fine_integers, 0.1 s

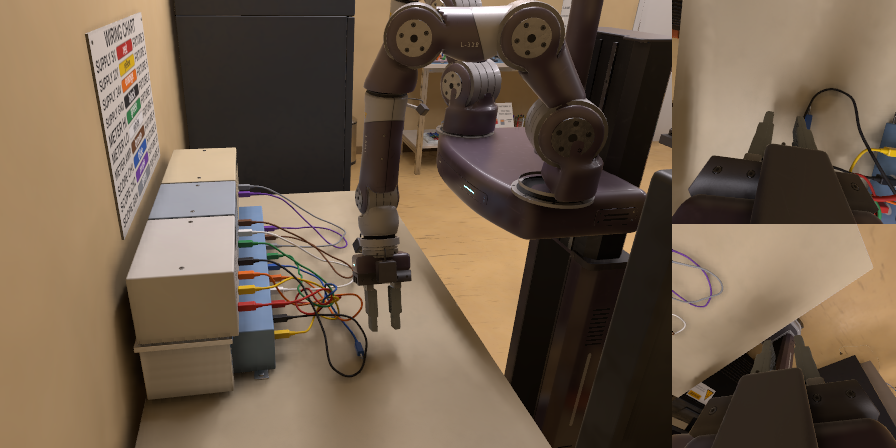R 170 -413 962, 3 17 -98, -48 -86 -16, 30. L 332 182 856, -1 38 -93, 100 1 -1, 30. Base. Camera 551 933 1415, -15 -89 -43, -99 16 1
16988,-41343,96207,-28745,7333,275,2990,33174,18176,85607,-19950,-20132,-3858,2991,0,0,0

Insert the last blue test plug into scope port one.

16988,-41340,96210,-28749,7326,257,2990,33152,18124,84512,-19955,-20127,-3854,2991,27,2,0
